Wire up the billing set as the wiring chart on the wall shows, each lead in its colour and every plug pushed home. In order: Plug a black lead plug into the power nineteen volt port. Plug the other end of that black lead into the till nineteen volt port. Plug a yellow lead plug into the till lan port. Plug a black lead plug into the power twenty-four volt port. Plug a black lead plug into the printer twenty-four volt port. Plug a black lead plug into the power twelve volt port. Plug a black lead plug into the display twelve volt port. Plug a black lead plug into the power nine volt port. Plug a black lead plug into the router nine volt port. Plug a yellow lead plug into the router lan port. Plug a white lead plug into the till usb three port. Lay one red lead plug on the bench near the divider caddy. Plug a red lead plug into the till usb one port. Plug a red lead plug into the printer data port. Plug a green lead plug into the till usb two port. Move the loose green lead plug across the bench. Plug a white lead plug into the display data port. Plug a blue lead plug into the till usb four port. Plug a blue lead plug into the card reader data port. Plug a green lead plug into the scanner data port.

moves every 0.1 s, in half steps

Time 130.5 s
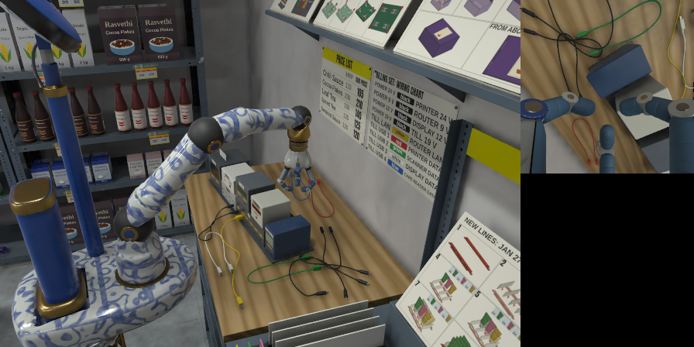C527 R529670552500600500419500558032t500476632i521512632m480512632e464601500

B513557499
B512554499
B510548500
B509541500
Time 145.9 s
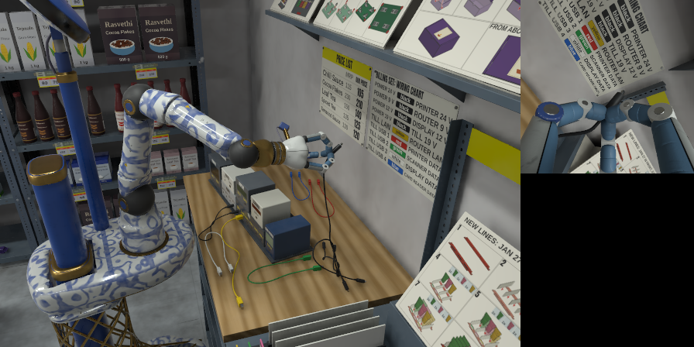C527 R547613503591518536540451423000t500491634i505503631m492506634e420583516

R497396505500496500500
R497402507501494498500
R497420505t500509493i491495493m511492490
R498438504501498498500t500510492i490494492m513491489
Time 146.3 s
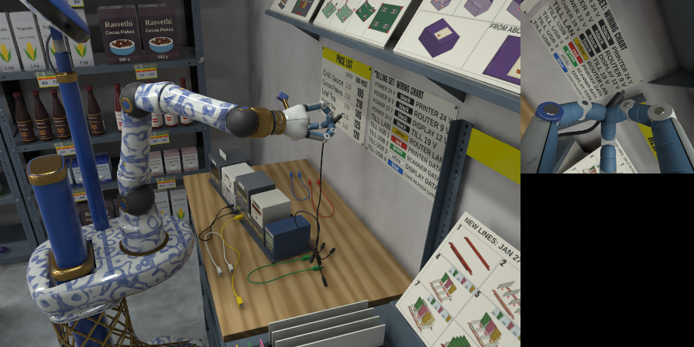C527 R546594504590517539542451424000t500491634i505503631m492506634e418582518

R499464502t500511492i489493491m514491488
hold
hold
hold
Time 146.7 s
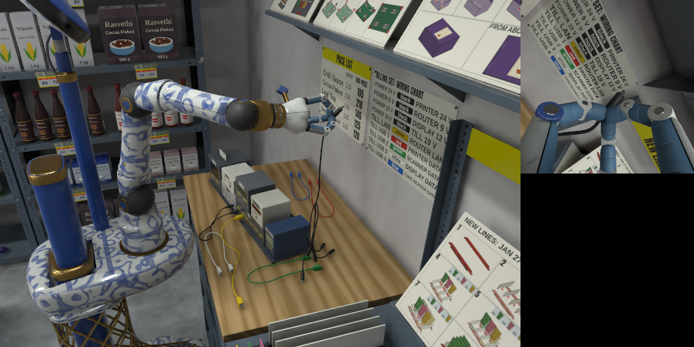C527 R546591504590517539542451424000t500491634i505503631m492506634e418582518

hold
hold
hold
R498502499
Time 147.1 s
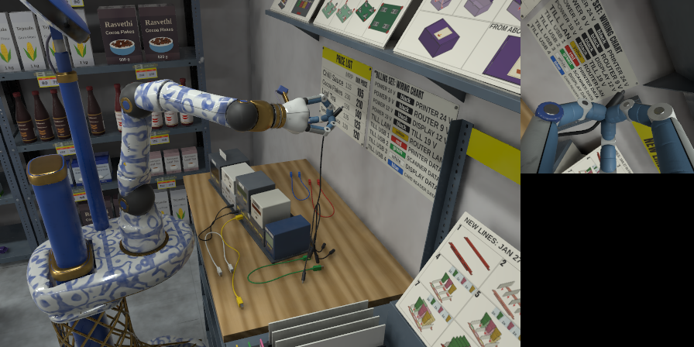C527 R546591504590517539542451424000t500491634i505503631m492506634e418582518

hold
R500500500
hold
R500500500499500502500
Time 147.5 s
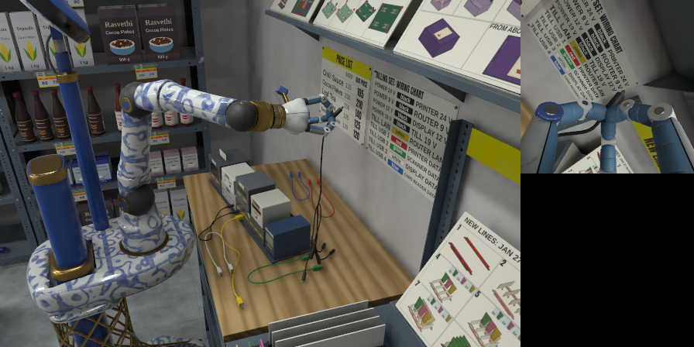C527 R546592504590517539542451424000t500491634i505503631m492506634e418582518

hold
R500498500
hold
hold
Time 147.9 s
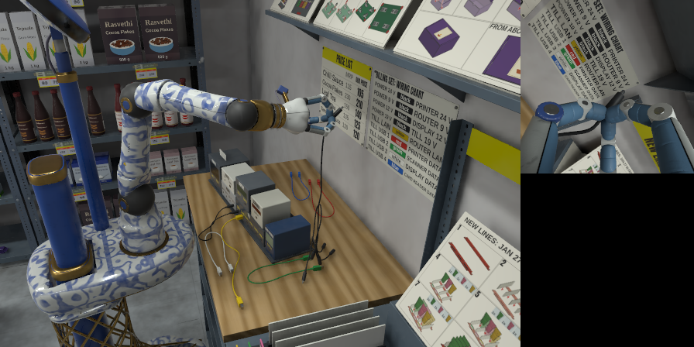C527 R546592504590518539543451424000t500491634i505503631m492506634e418582518

hold
hold
hold
hold
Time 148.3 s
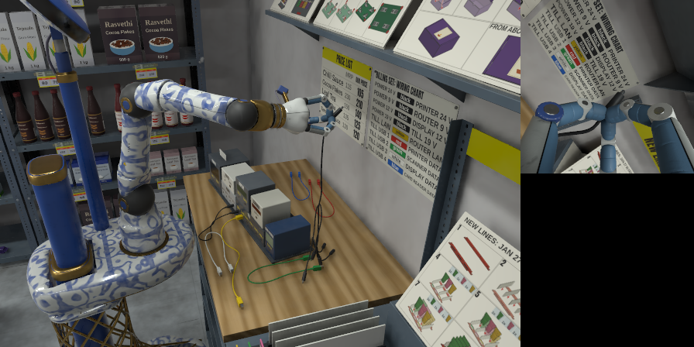C527 R546592504590518539543451424000t500491634i505503631m492506634e418582518

hold
hold
hold
hold
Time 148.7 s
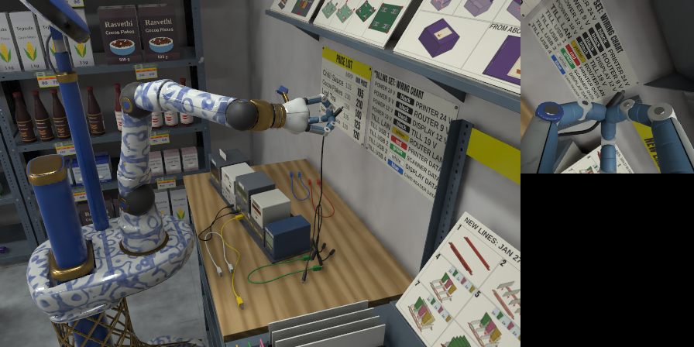C527 R546592504590518539543451424000t500491634i505503631m492506634e418582518

R500500500501506498500
R497500501502512496500
R495500502501518494500
R495500502502524492500
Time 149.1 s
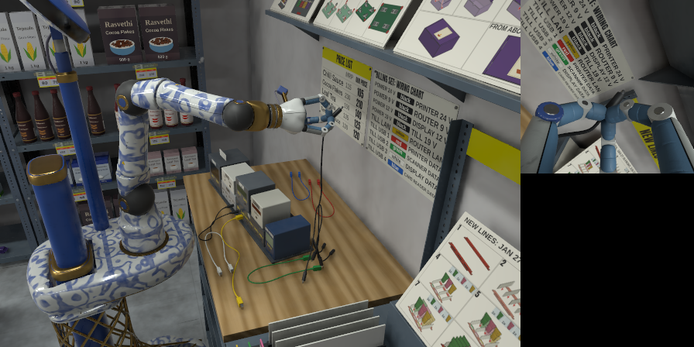C527 R546592504595514529532450420000t500491634i505503631m492506634e415581521

R495500502503530493500
R495500502502532492500
R495500502502532492500
R495500502502532492500
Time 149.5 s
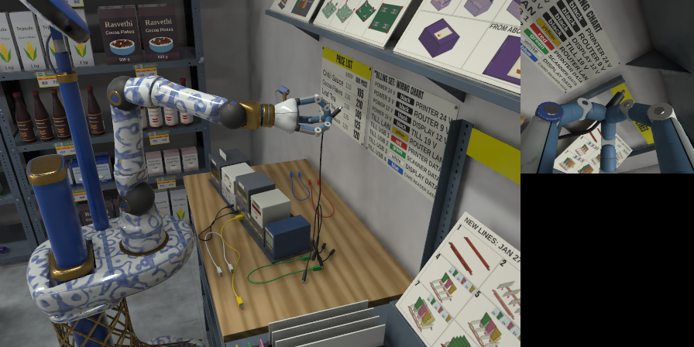C527 R545591503600507507509450414000t500491634i505503631m492506634e407580527

R497502503500530491500
R497502503499530493500
R494486499501526498500
R490466498502522501500
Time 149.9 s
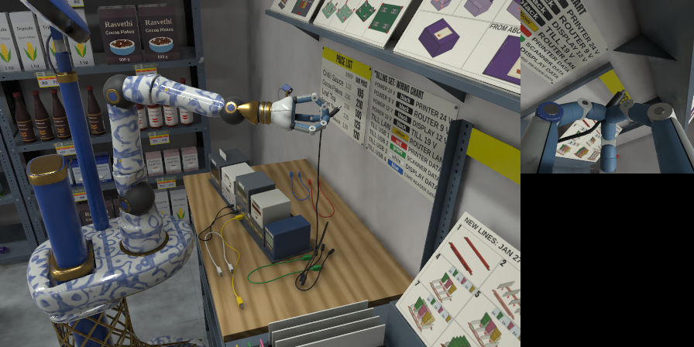C527 R544589503599503486489450414000t500491634i505503631m492506634e404580530

R491460500501514503500
R493466501500504504500
R493468497500502504500
R492468494501502503500t500509494i491495494m511492491
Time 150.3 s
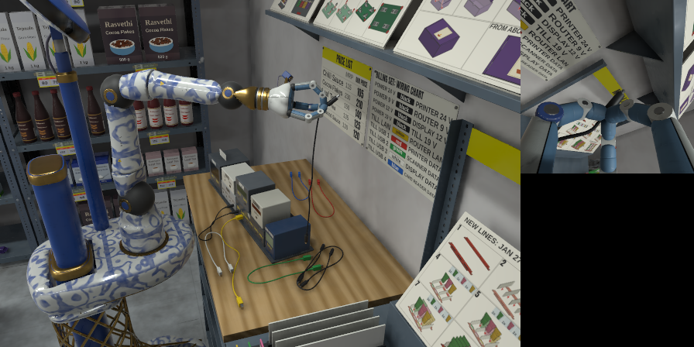C527 R542582502598506481487450415000t500491634i505503631m492506634e401580531

R494468495501500503500t500508494i492495494m510493491
R493466497502500505500e492500465
R493466497501500507500
R492464498501500507500
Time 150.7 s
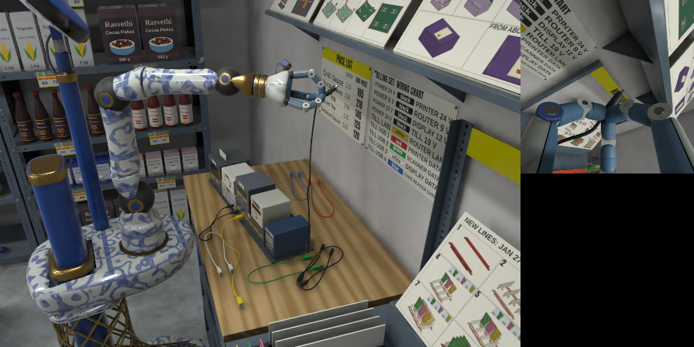C527 R541575502598509481488450414000t500491634i505503632m492506634e400580525

R492458498501500507500
R489450499503500508500
R488454501503500508500
R491462500501500507500
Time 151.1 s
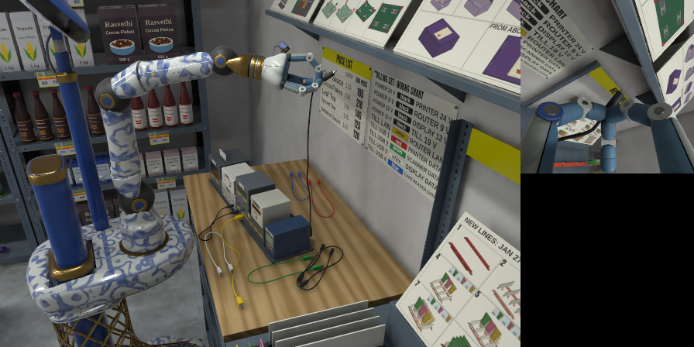C527 R539565501597516481491451413000t500491634i505503632m492506634e401580523

R496476500
hold
hold
hold
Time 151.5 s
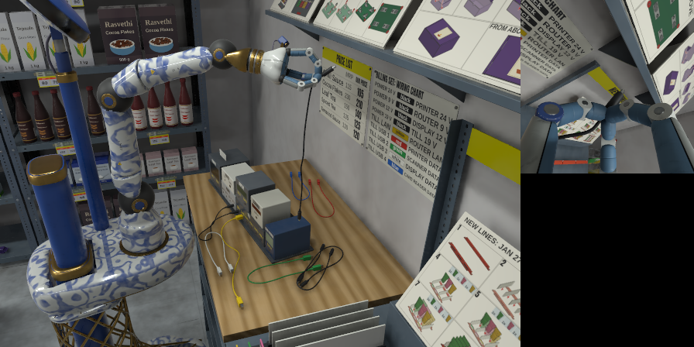C527 R538563501597517481492451413000t500491634i505503632m492506634e401580523

hold
hold
hold
hold
